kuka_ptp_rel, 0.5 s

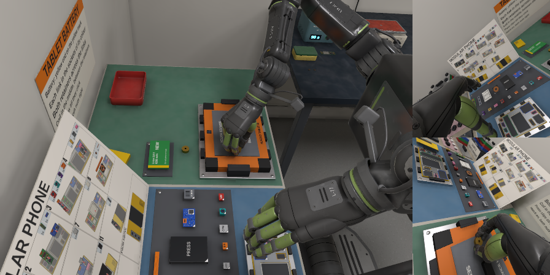R joints 121 36 -125 124 69 -39 59, 425 -59 43, -1 0 -100, 77 64 -1, 13, tips 15 32 124, 24 59 126, 6 59 125, -10 41 57, -21 40 52. L joints 113 70 -72 118 88 -97 47, 410 296 247, 0 0 -100, -100 0 0, 96, tips 15 12 123, 21 -106 124, 4 -106 125, -13 -107 122, -28 -104 102. Torso joints 334. Base. Camera 577 536 710, -7 -68 -73, -100 3 7

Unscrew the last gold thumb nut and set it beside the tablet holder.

R: PTP_REL {A1 -12.54, A2 5.56, A3 13.02, A4 -10.65, A5 34.56, A6 -1.99, A7 -65.25}
R: GRIP(0.0)
R: SET_index({index_x 0.0, index_y -1.0, index_z -0.5})
R: SET_ring({ring_x -0.9, ring_y 1.1, ring_z -0.9})
R: SET_little({little_x -0.4, little_y 1.2, little_z -1.3})
